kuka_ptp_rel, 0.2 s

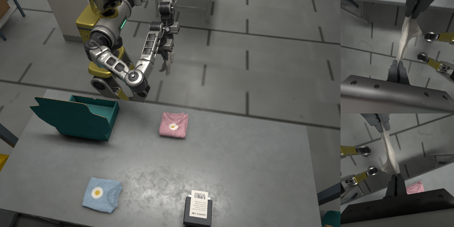R joints 90 32 -74 122 89 -97 0, 363 -60 253, 17 11 -98, 99 -2 16, 3. L joints 95 32 -79 122 91 -94 0, 363 61 253, 17 -10 -98, -98 -2 -17, 3. Torso joints 427. Base. Camera 633 -997 1207, -14 52 -84, 97 25 0

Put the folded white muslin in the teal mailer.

R: PTP_REL {A1 -0.06, A2 0.22, A3 0.03, A4 0.12, A5 0.00, A6 0.03, A7 -0.11}
R: GRIP(5.8)
L: PTP_REL {A1 -0.03, A2 -0.11, A3 -0.05, A4 -0.04, A5 -0.06, A6 0.02, A7 0.07}
L: GRIP(0.0)
SET_base({forward 0.1, left 0.0, turn_left -3.56})
